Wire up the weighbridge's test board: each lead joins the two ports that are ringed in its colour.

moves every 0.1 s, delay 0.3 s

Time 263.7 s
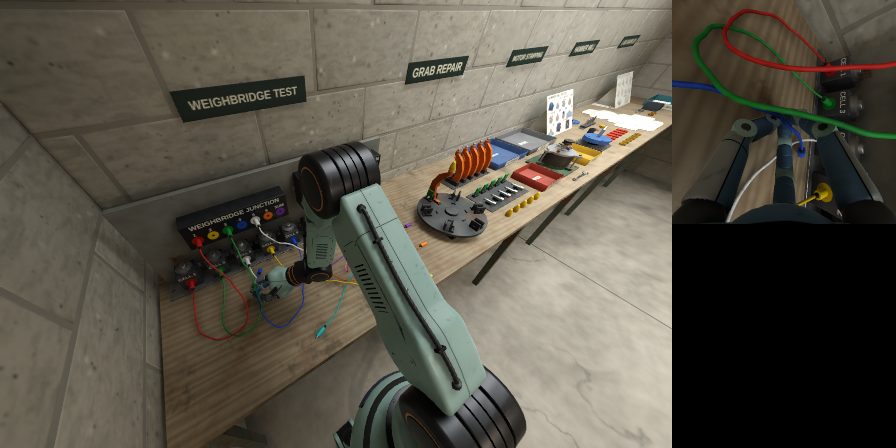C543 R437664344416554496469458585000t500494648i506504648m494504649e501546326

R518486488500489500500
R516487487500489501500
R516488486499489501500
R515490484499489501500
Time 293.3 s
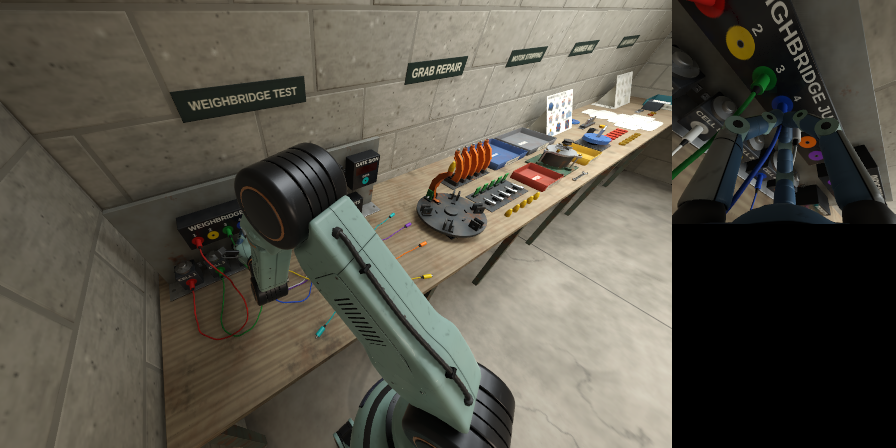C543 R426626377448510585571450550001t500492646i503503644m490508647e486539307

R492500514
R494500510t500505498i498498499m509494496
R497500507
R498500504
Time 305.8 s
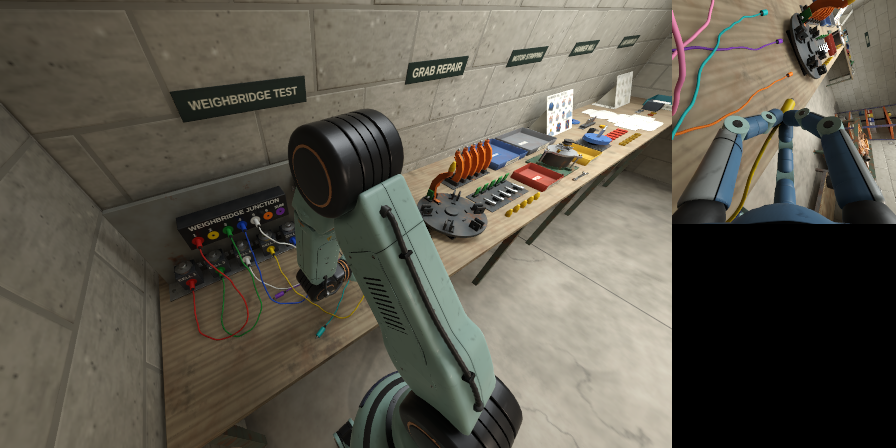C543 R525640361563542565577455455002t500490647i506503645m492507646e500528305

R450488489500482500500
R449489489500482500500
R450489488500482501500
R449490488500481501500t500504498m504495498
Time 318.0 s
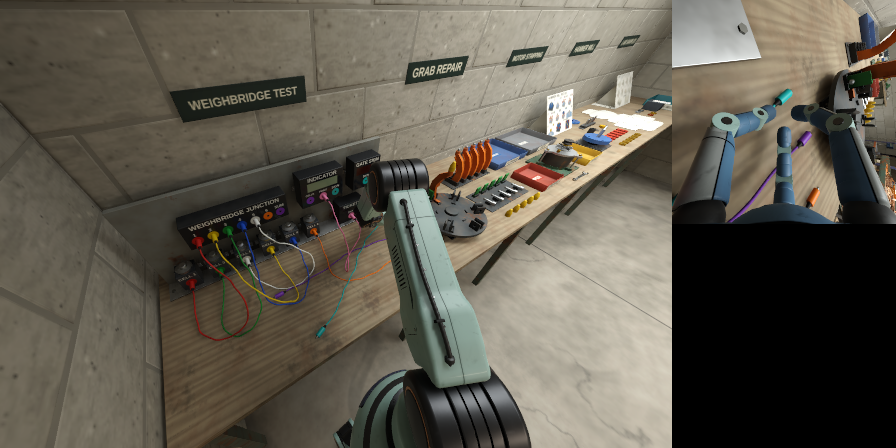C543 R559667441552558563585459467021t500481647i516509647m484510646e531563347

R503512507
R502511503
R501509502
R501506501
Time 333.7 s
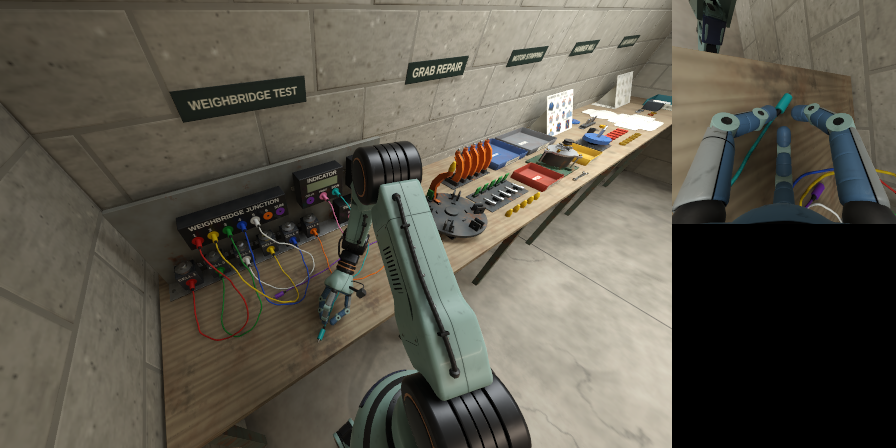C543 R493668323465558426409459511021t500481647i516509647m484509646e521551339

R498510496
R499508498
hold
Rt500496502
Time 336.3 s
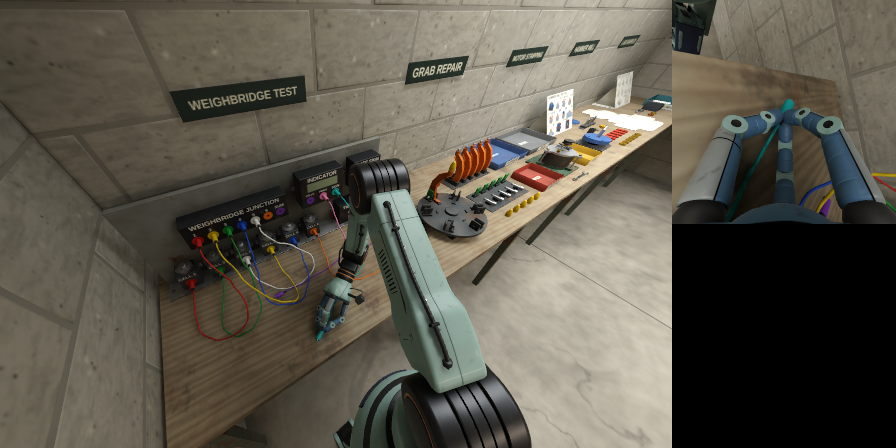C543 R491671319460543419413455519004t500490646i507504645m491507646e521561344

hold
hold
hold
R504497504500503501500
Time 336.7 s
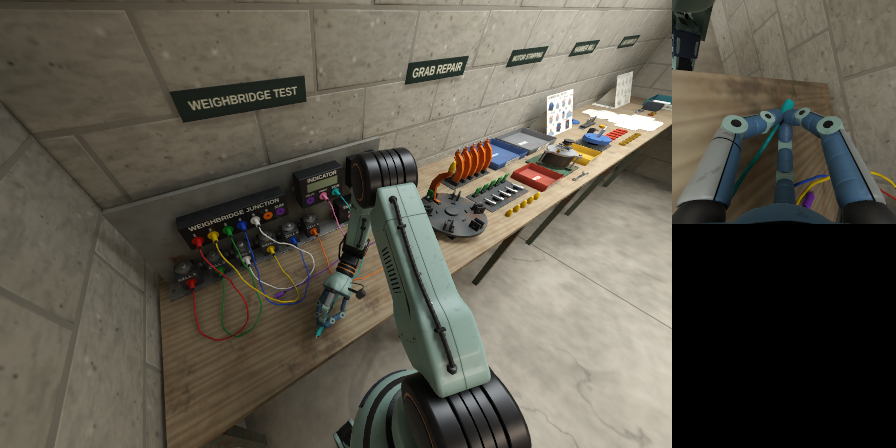C543 R491663319460543419413455519004t500490646i507504645m491507646e521554341

R509493508500506501500
R513489511500509500500
R516487512500512500500
R519484515500514500500
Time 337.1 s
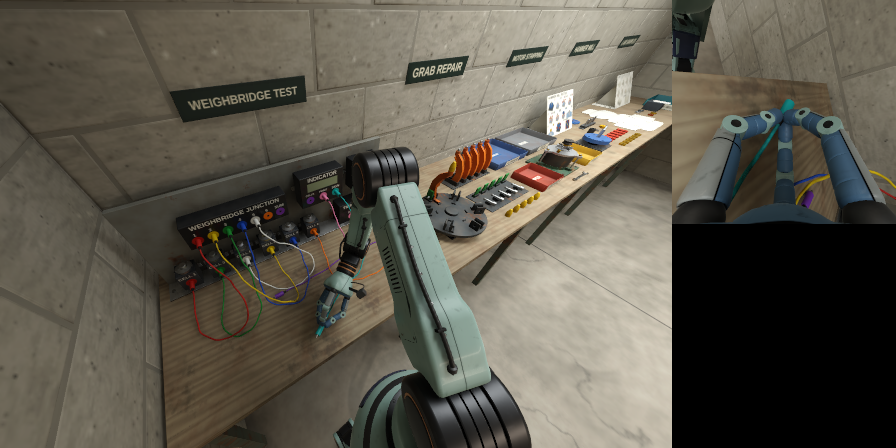C543 R492663320458543420413455521004t500490646i507504645m491507646e523554341

R522482517499515500500
R524480519499517500500
R525479520500519500500
R525479520500519500500
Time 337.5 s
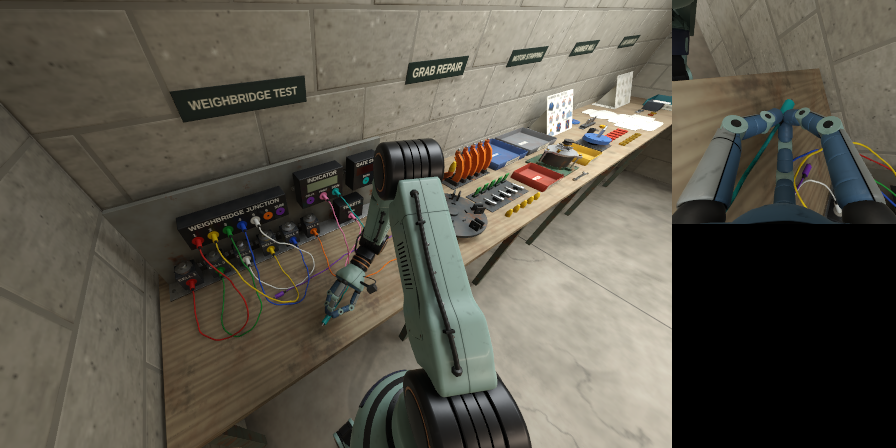C543 R498657326445543428418454535004t500490646i507504645m491507646e533549340

R525480521500518500500
R525481524500518500500
R525482527500519500500
R524483530500519500500
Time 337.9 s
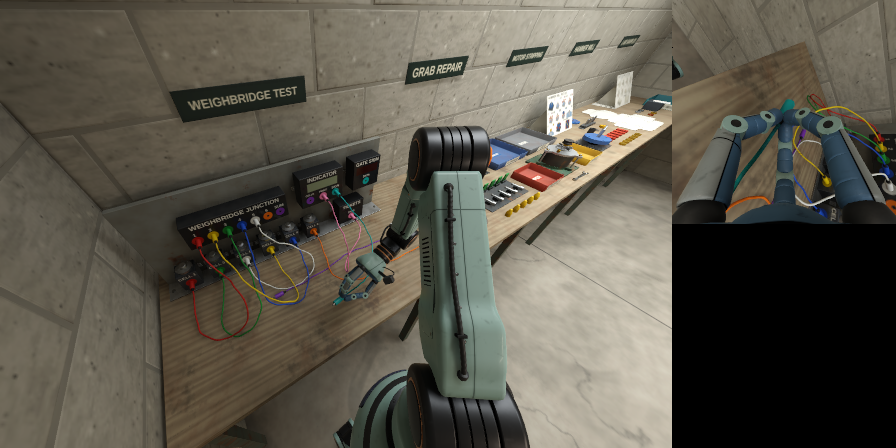C543 R509647336426542448433455558004t500490646i507504645m491507646e549540333

R523485532500519500500
R523485535500519501500
R523486537500519501500
R523487536500519500500
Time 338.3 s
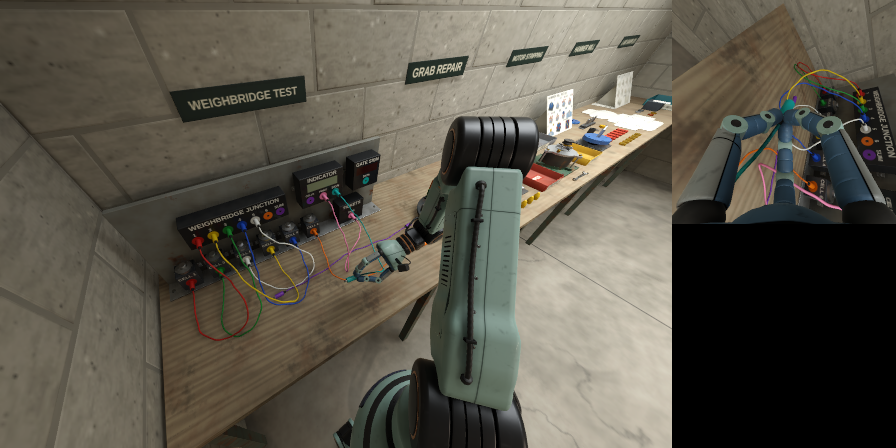C543 R519640349415543470451455575004t500489646i507504645m491507646e558536328

R523486536500519500500
R522486535500519500500t500504499i498499499m504496498
R523486536500519500500t500503499
R523486536501519500500t500504498m504496497
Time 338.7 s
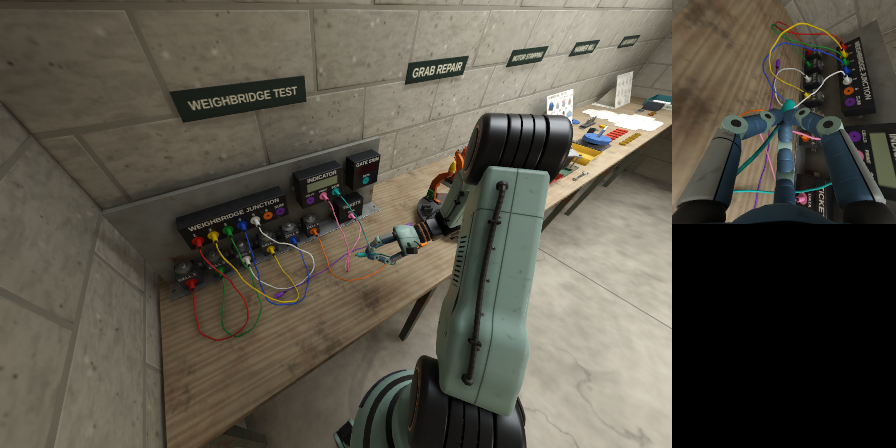C543 R529634365410543495474455585004t500489646i507504645m491507646e563534325

R522486536501519500500t500505498i497498499m505495497
R520487536500519500500i496498498m506495496
R519488537500520500500t500505498
R514491537501520500500
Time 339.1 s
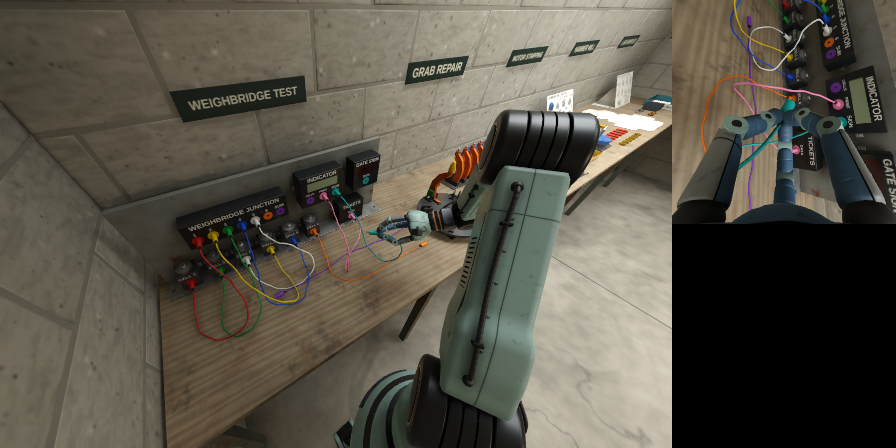C543 R539628382412543520498455589003t500490646i507504645m491507647e566532322

R509494537501519500500
R503497538500519500500
R499500538500519500500
R497501538500520500500
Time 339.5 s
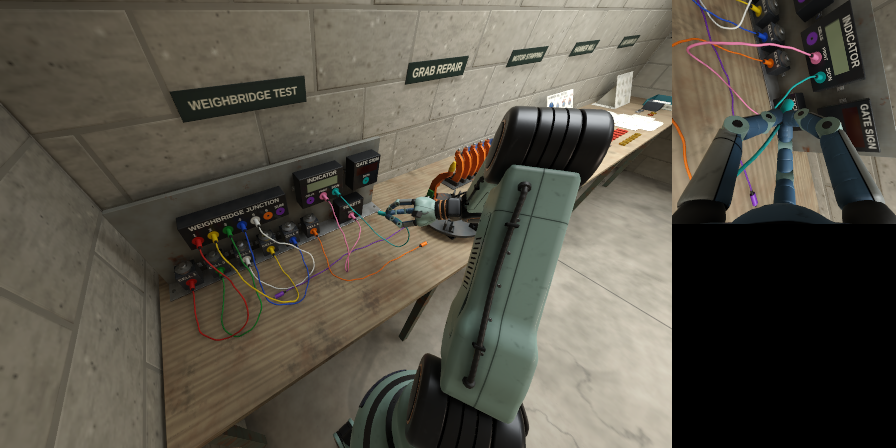C543 R546623396420543541521455587002t500490647i506503645m492507646e566531321

R496502537500519500500
R495502534501517500500
R495503531501515500500
R493503528500512499500
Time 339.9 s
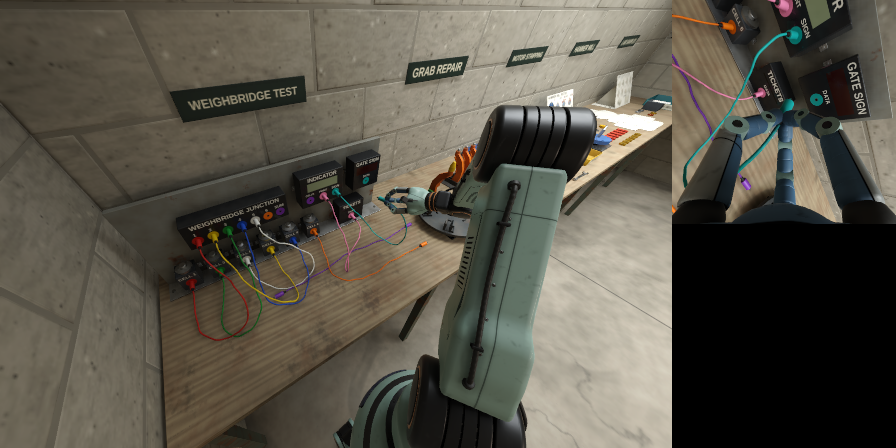C543 R547623416436543564547455576002t500490647i506503645m492507646e560532323

R491504526500508499500
R490504521500505500500
R492504515
R495502508t500503499i499499500m504496498
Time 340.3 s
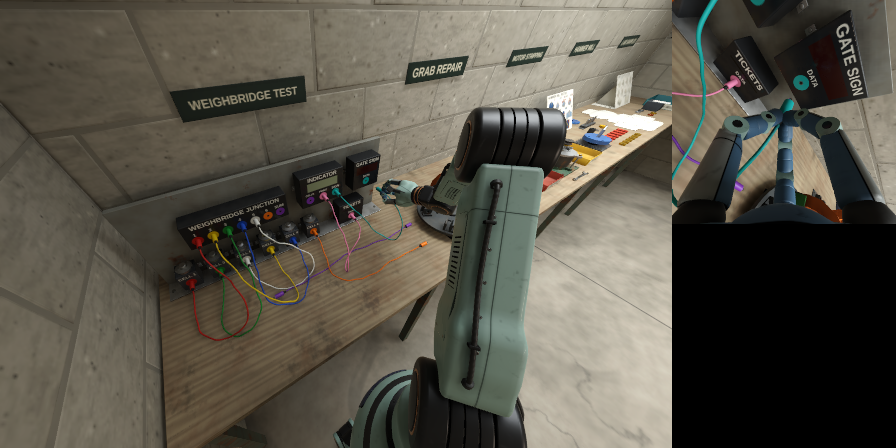C543 R545624430450543575561455566002t500490647i506503645m492507646e556534327

hold
hold
Rt500504498
hold
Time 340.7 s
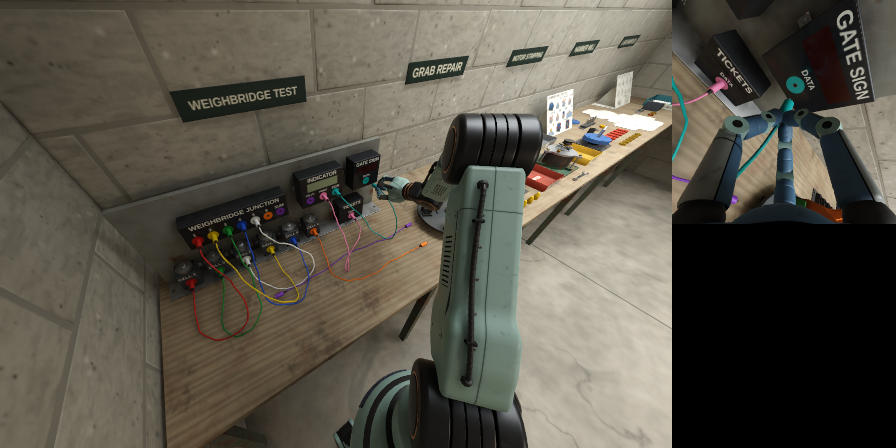C543 R542625435453543577563455564002t500490647i506503645m492507646e554536329

R497501503501500500500
R493502507
R490502510
R490501511501501501500
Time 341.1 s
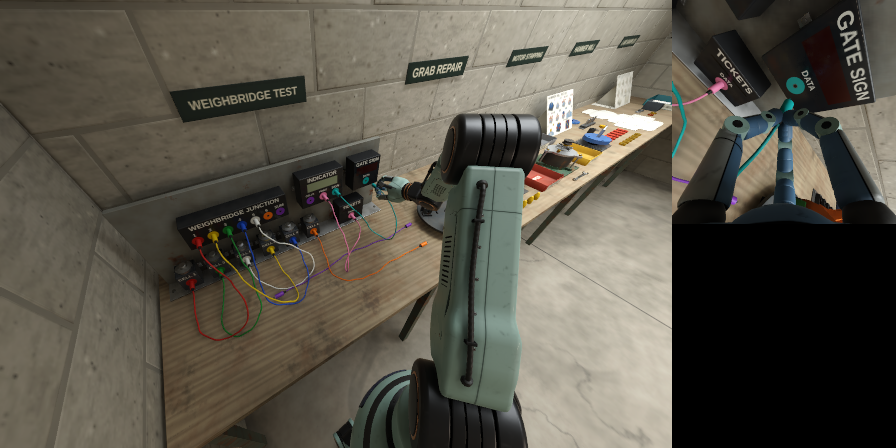C543 R542625435453543577563455564002t500490647i506503645m492507647e554536329

R492500510
R493501509
R495500508
R496500507
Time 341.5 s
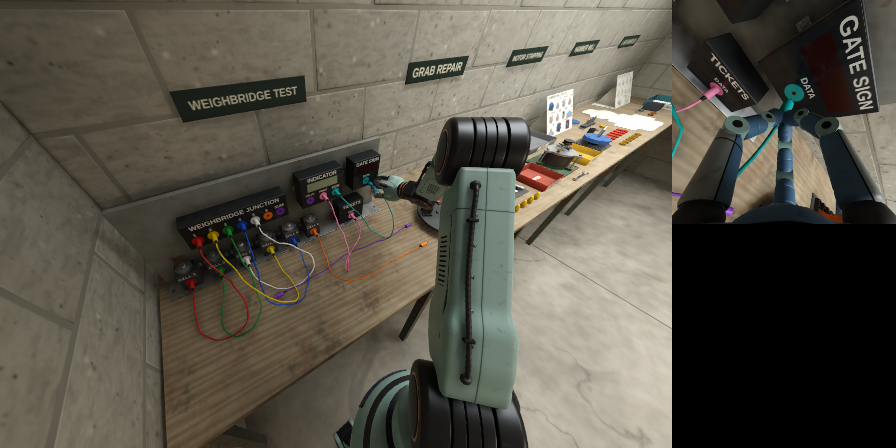C543 R539626439453542578563454563002t500490647i506503645m492507647e553538331

hold
Rt500505498i498499499m506496497
Rm507495497
Rt500506497i497498498m507495496
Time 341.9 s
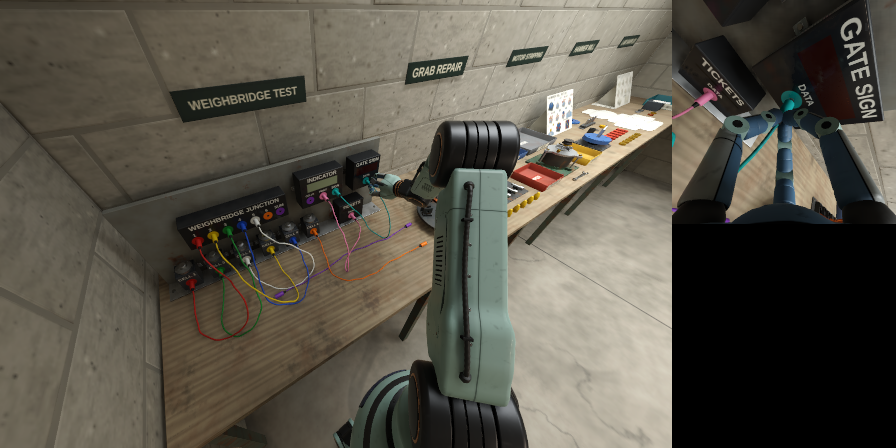C543 R536626442453541578564455562002t500490647i506503645m491506647e551539333

hold
hold
R497500503505499503500i497498498
R497501503511499506500t500507497i495497497m509494495
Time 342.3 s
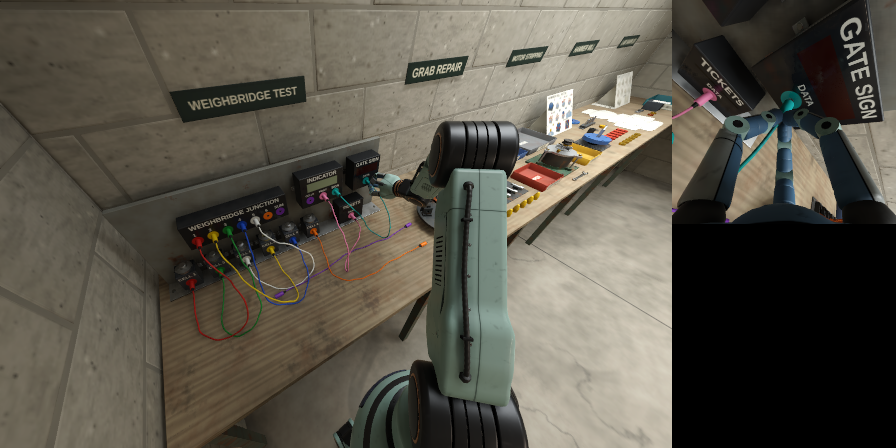C543 R536626442453542578564455562002t500490647i505503645m491506647e551539333

R497503504514499508500
R497502505514499508500m510494494
R497502505514499508500
R496502506513499508500
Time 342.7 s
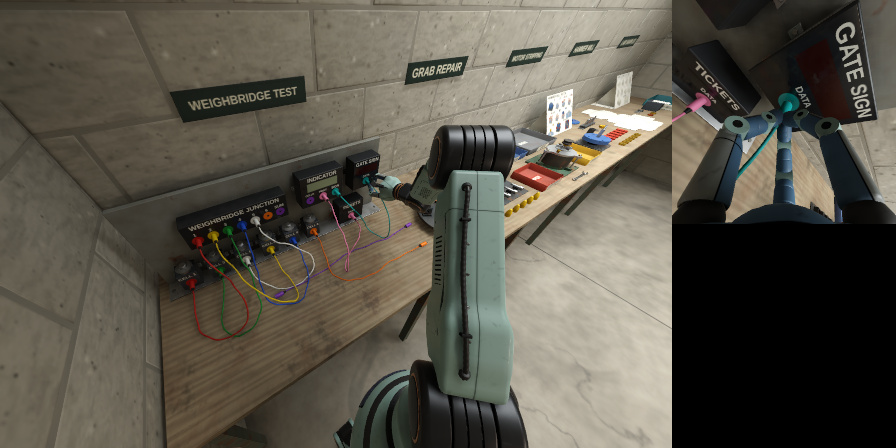C543 R536626443450529582566452557001t500491646i504503645m490506647e553543336

R494501509509500505500
R491500512504500502500
R489499513
R490499514
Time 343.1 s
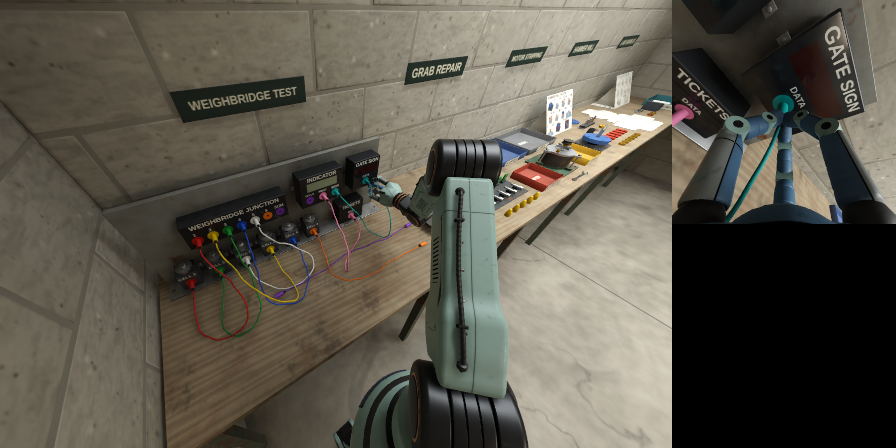C543 R536627444448510585571450550001t500492646i504504644m490507647e554550341

R491500515
R491500514
R493500510
R496500506
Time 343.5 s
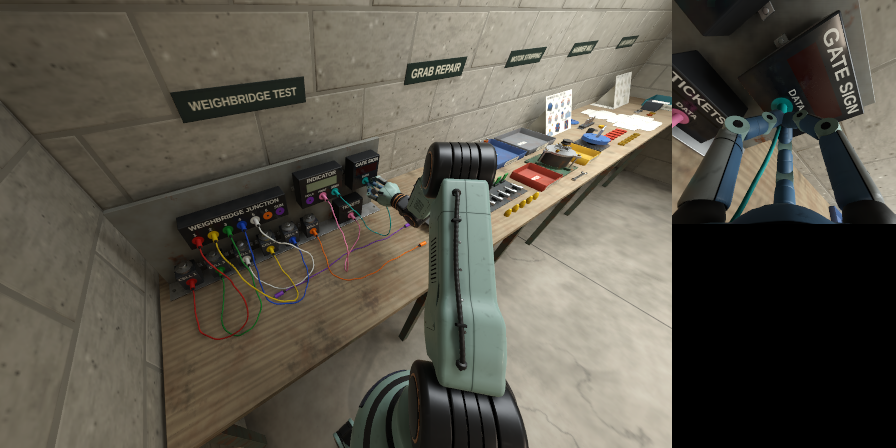C542 R535626445448510585571450549001t500492646i503503644m490508646e553551342

R498501503
R499501501
R500500500
R501500498
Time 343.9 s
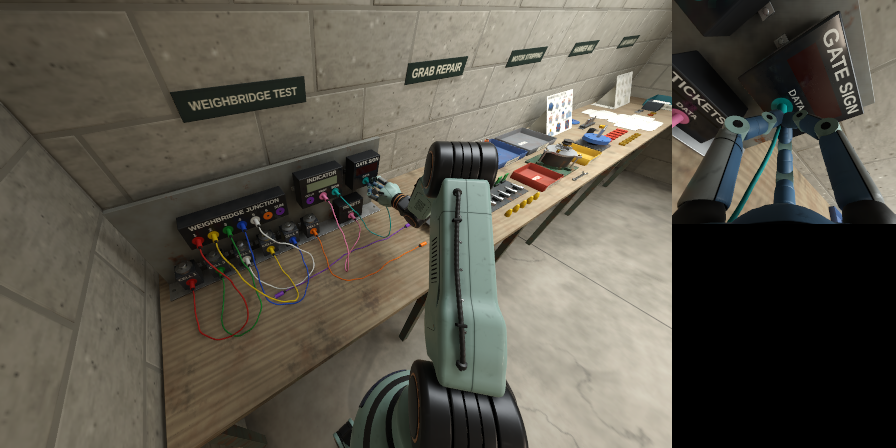C543 R535626444448509585571450549001t500492646i503503644m490508647e554551341

hold
Rt500505498i498498499m510493496
Rt500504498i499499500m509493496
Rm508494496
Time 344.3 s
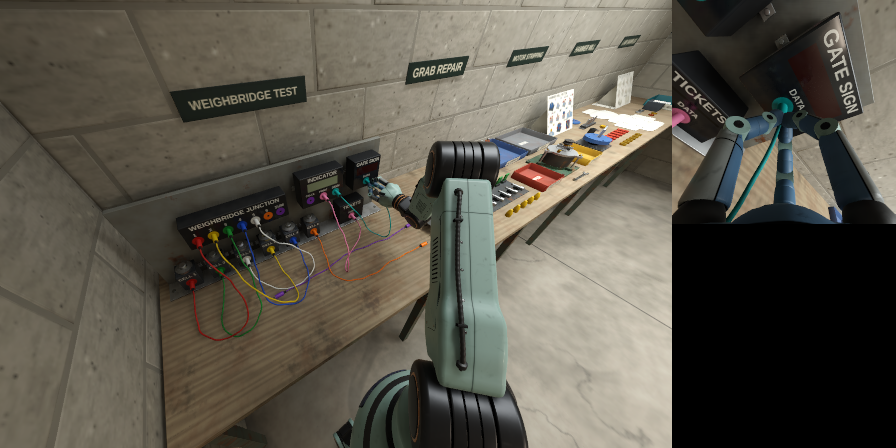C543 R536627443448509585571450549001t500492646i503502644m490508647e555550340

Rm508493495
hold
hold
R501499499
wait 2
Rt500506497i498499499m509493495
Rt500502498i502501500m506496496
Rt500496499i508505502m499499498
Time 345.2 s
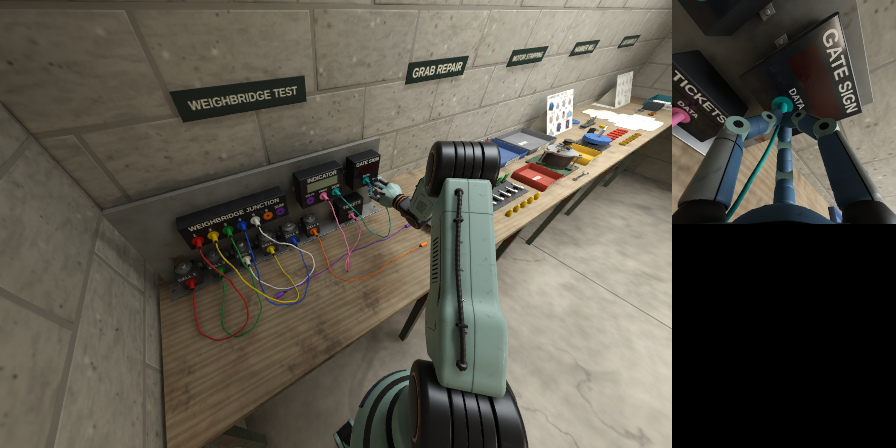C543 R536626443448509585571450549001t500491647i503502644m490507648e555550340

Rt500491500i513507503m495502499
R500500499t500491500m494502499
Ri507504501m494503500
Rt500498500m497501500
hold
R500499499
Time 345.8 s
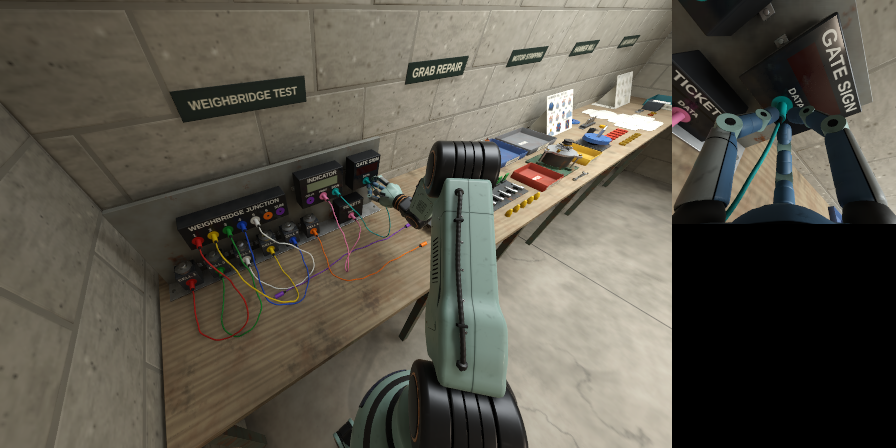C543 R536626443448509585571450549015t500483646i513507647m487508646e555550340

R502494496
R505487493
R508481487
R510478483499501500500
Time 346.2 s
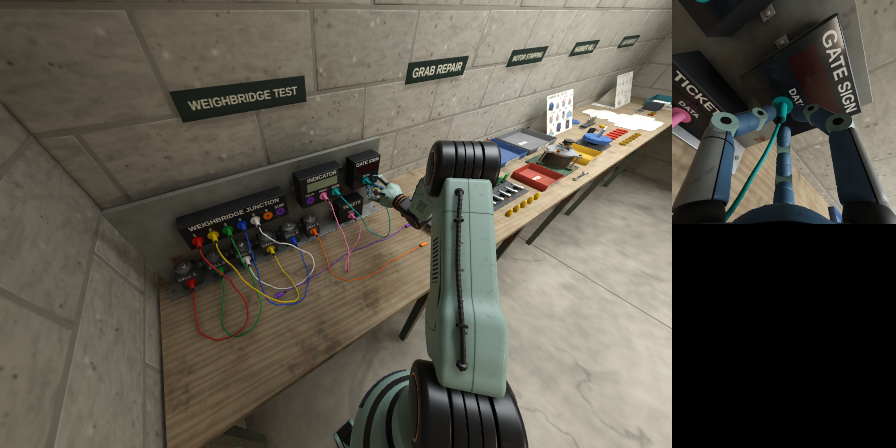C543 R536625442448509585571450549021t500481646i516509647m484509646e555549339

R510479481498507499500
R508482481496512498500
R505488482495515498500
R505493485495517498500
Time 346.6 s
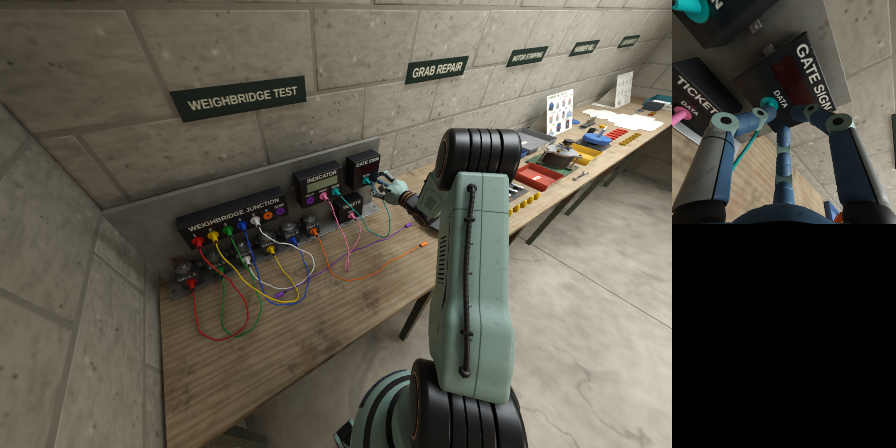C543 R540618436450510586572450548021t500481646i516509647m484509646e556543335

R506498486494518498500
R507501486494518498500
R509504485494517499500
R511506485493517500500
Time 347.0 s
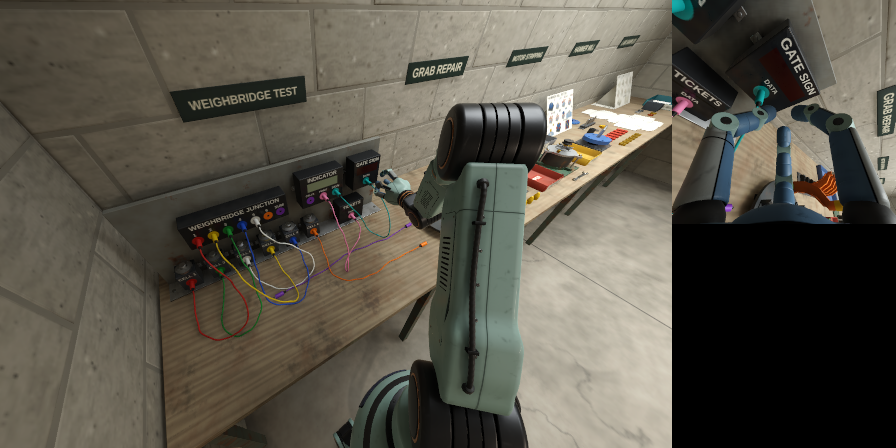C543 R544614429474519595581451532021t500481646i516509647m484509646e548529323

R514509484493518500500
R515513483494518500500
R518518483494518500500
R521521483494518501500
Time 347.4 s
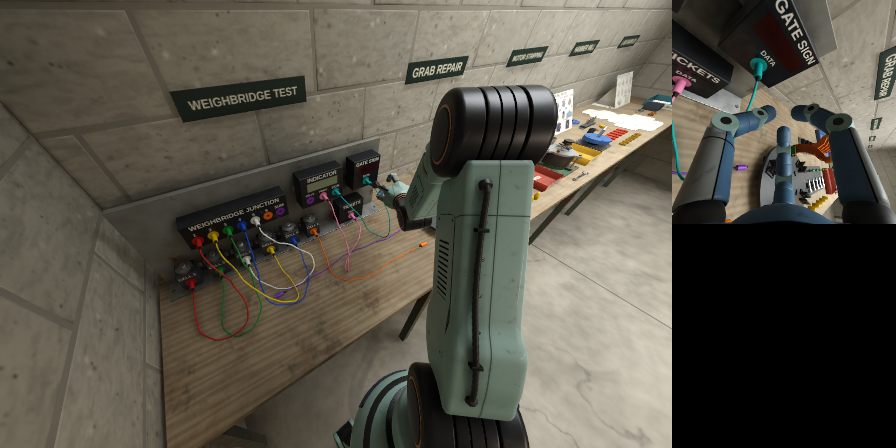C543 R548616423496527596586452517021t500481646i516509647m484509646e544525318

R521524483494518502500
R522526483494518502500
R521527485494518502500
R519528487494517502500
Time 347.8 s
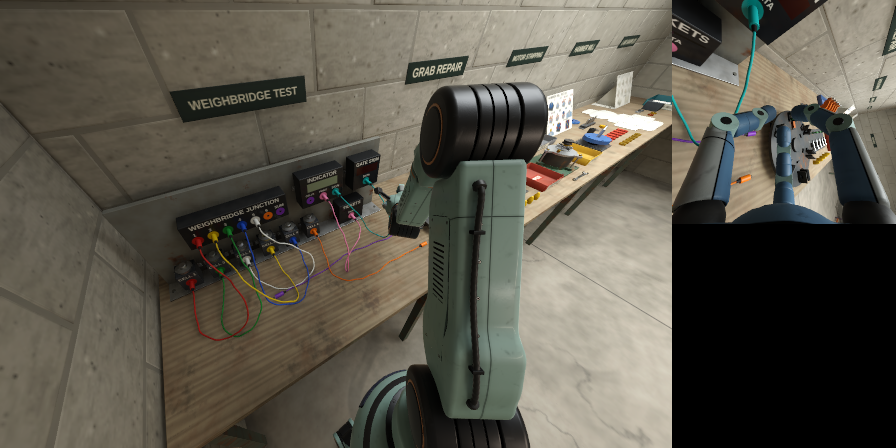C543 R558624415521535591588453498021t500481646i516509647m484509646e540524317

R518530488494518502500
R517531489495518503500
R515532491495518504500
R514533492496518504500
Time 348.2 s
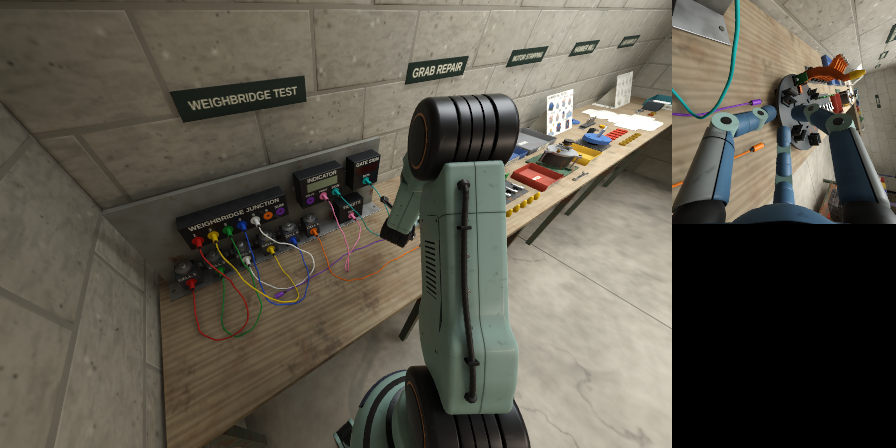C543 R567636409542543580587455479021t500481646i516509647m484509646e538528322

R513534492496518503500
R512534492496516503500
R512533490497515504500
R511529488497512503500
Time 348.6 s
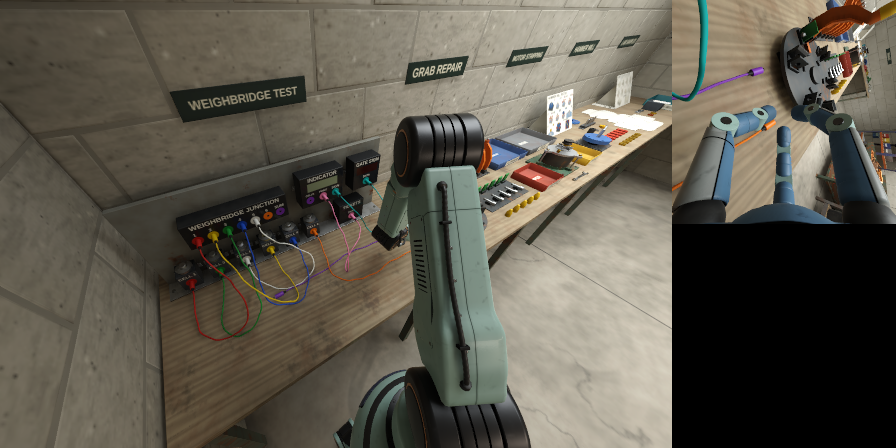C543 R575652404560551561580457457021t500481646i516509647m484509646e536539332

R509523488498509502500
R507516491499507502500
R504509495
hold
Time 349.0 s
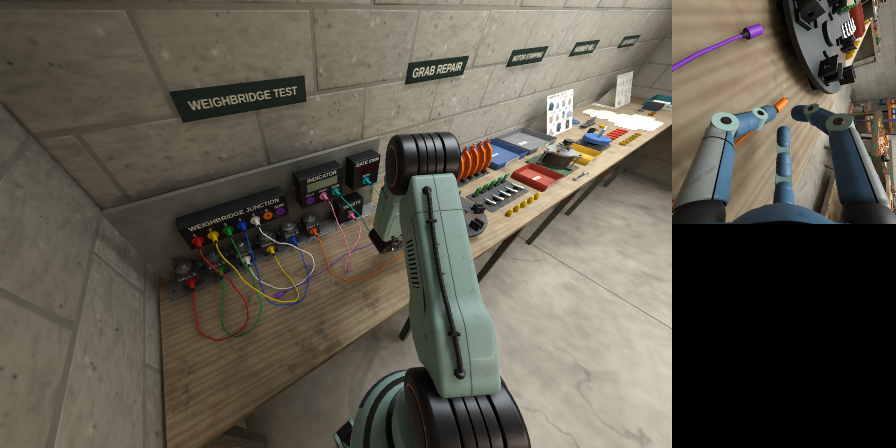C543 R580665399568556547573458445021t500481646i516509647m484509646e536547339

hold
hold
hold
hold
hold
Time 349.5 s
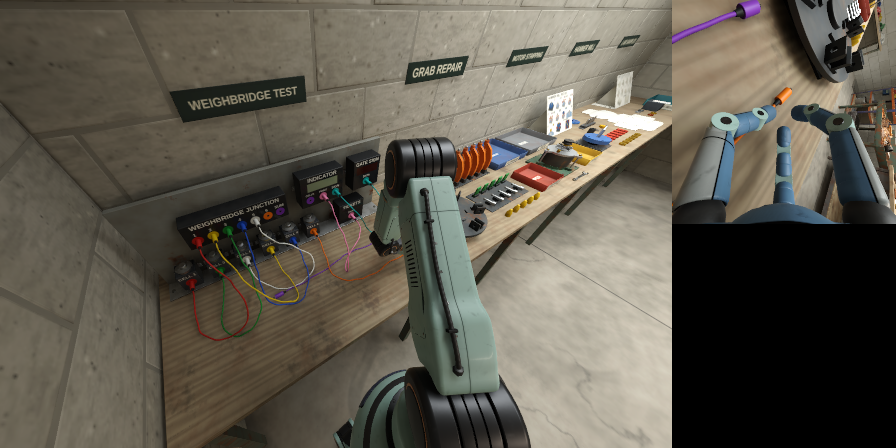C543 R581667397569557545571459443021t500481646i516509647m484509646e536549340

hold
R503502505
R508504509
R511506511500501500500
R511507510
R508510508
R505511506
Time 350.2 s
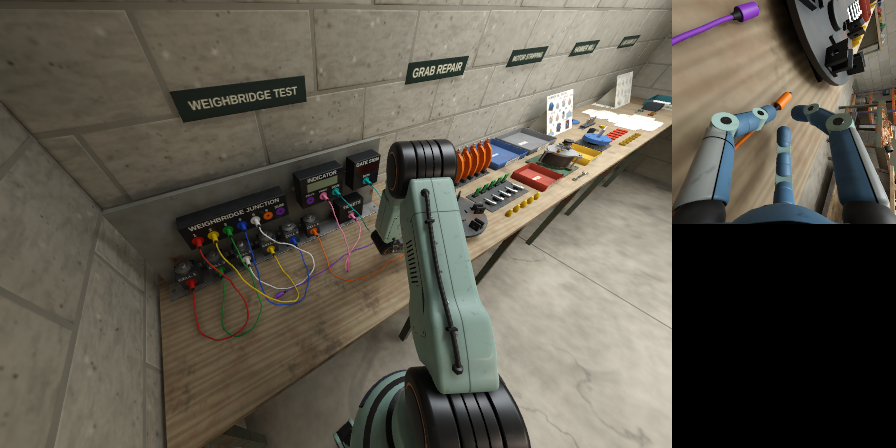C543 R583668400569557544571459443021t500481646i516509647m484509646e537550341

R503511503
R502509501
hold
hold
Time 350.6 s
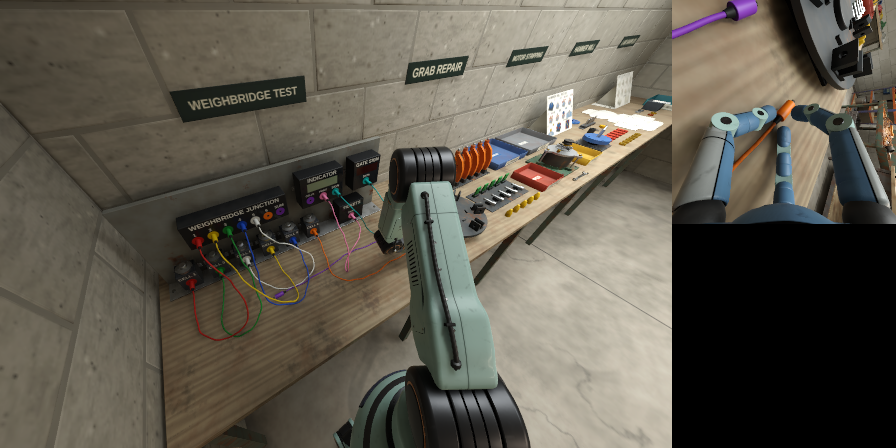C543 R586672403569557544571459442021t500481646i516509647m484509646e539555344

R501504499t500498502m498499501
Rt500497502
Rt500502502i496497500m502497501
Rt500503501
Rt500503501i495497500m503496500
Rt500504501i495498500m503496500
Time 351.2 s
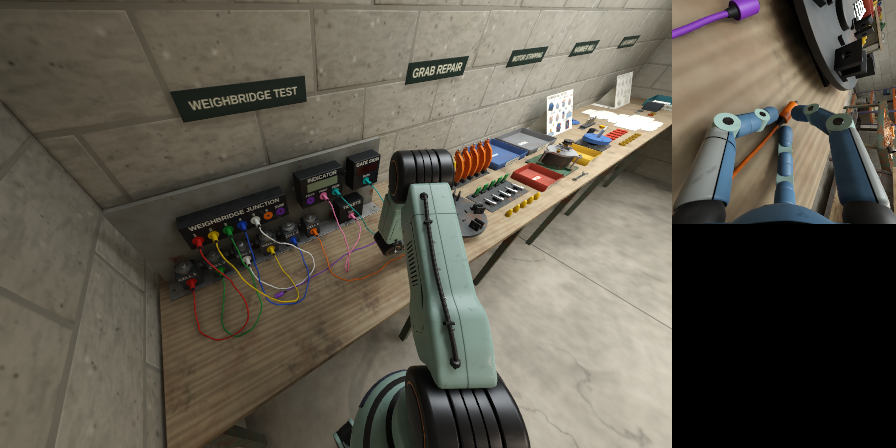C543 R586673403569557544571459442018t500484646i516509647m486510646e540556345

Rt500503501i495498500m503496500
Rt500498501i495497500m499499500
Rt500501500i498499499m501497499
Rt500504498i495497496m505495497
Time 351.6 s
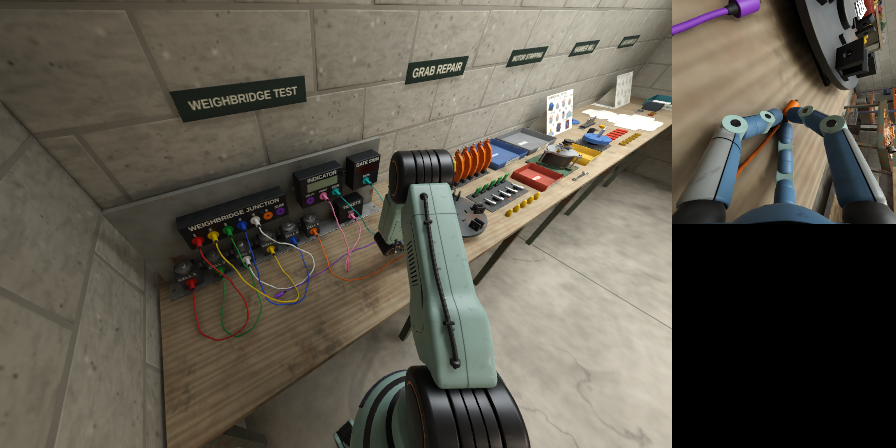C543 R586674403569557544571459442007t500490646i510506647m490508647e540556345

hold
R500502500502500496500i495497497
R499502499505500492500
R499501499506500490500
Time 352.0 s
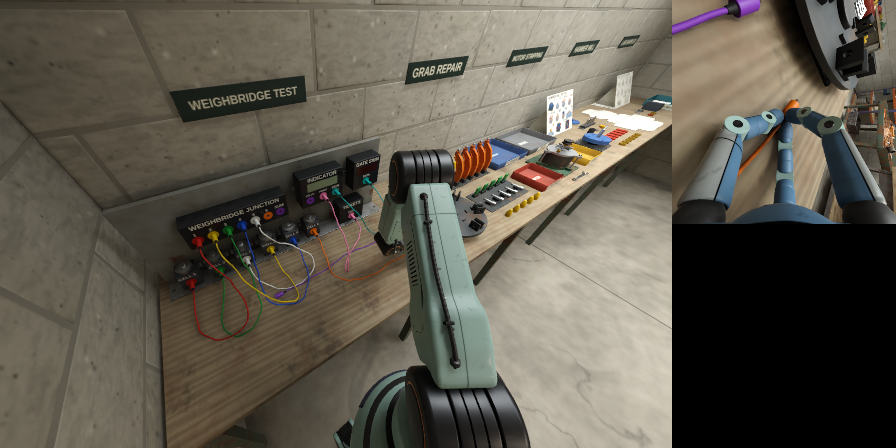C543 R586674403569557544571459442005t500491646i509505646m491508647e540556345

R499500499505501491500
R499498499503501494500
R500495500
R500489500
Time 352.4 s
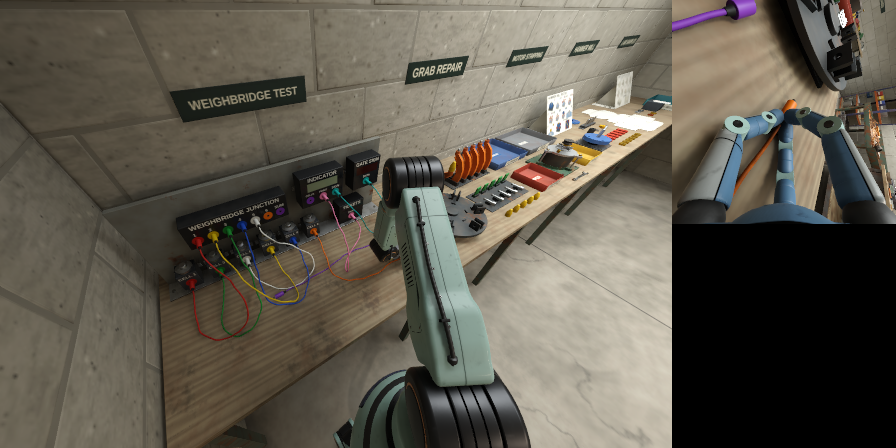C543 R586674403575546548566456439004t500491646i508504646m491508647e537561347

R500485499
R500480499
R500478500
R500485500
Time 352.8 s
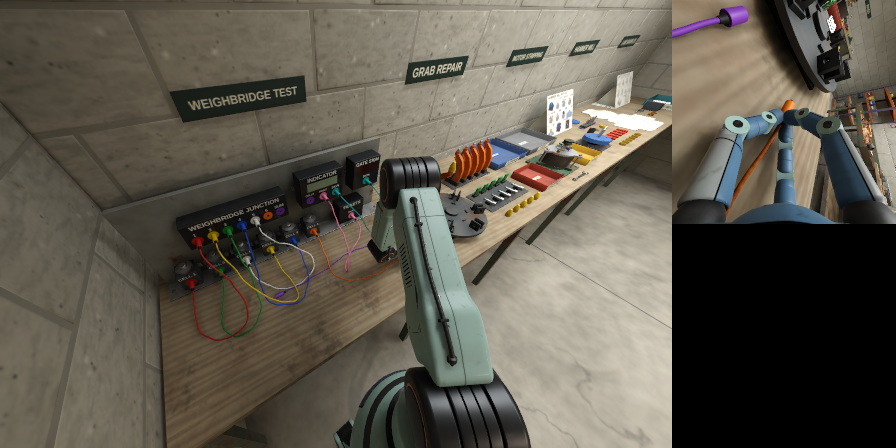C543 R586669403577543548564454438003t500491646i507504645m491508647e536560346

hold
hold
hold
R491494497500496501500
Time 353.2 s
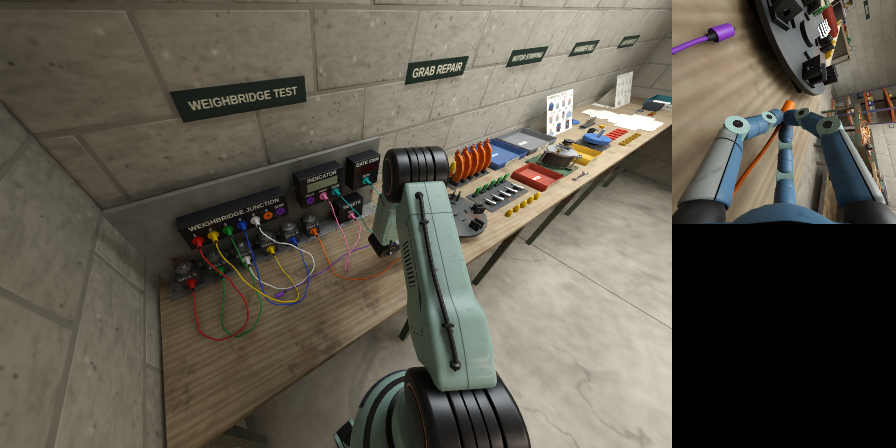C543 R586663403577543548564454438003t500491646i507504645m491508647e536554343

R481487493499492503500
R474482490498490504500
R470479489497489504500
R464476488495486504500
R460472487495484505500
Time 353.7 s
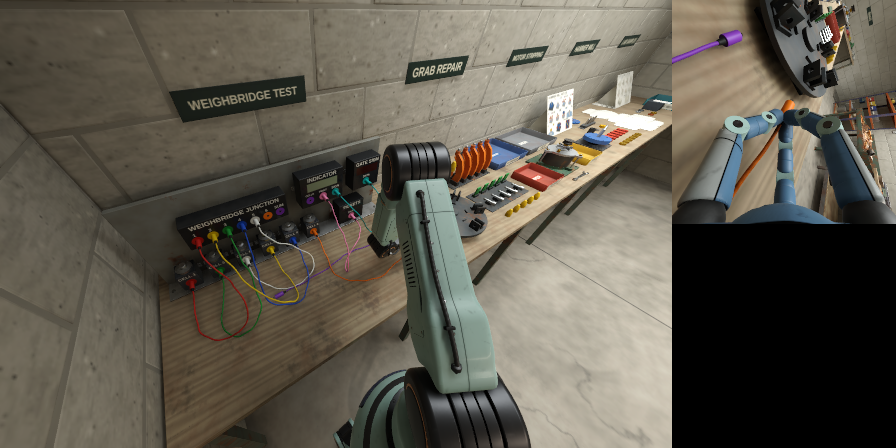C543 R581660401572545553570456444003t500491646i507504645m491508647e534547339

R457471486495484505500t500504498i496498498m505495497
R455472486495483504500t500505498m505494497
R454473488496482503500m506494497
R453474490497482502500i496498498
